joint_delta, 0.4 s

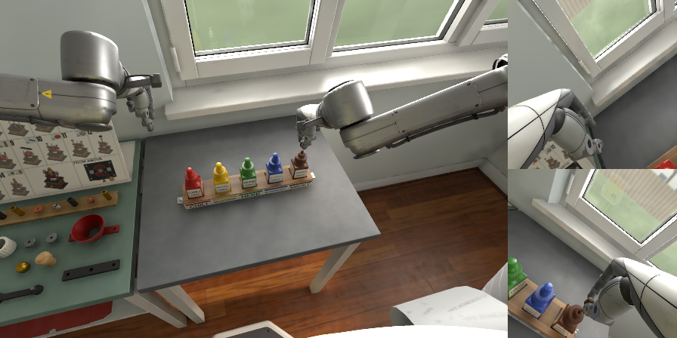R joints 82 75 -110 130 27 -54 102, 584 -266 160, 1 0 -100, 100 0 1, 2, tips 16 38 134, 17 63 136, 7 49 67, -11 47 60. L joints 94 57 -100 120 51 -61 95, 657 122 252, -1 -1 -100, -100 5 1, 13, tips 15 -30 134, 16 -71 135, 7 -47 80, -11 -43 71. Torso joints 715. Base. Head -13 51. Camera 129 -18 657, 61 -14 -78, -23 -97 0

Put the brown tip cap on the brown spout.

R496503501518497487505498t501513496i502487495m500499500r500499500 L500500500500499500500499t500500500i500500500m500500500r500500500 B500500500
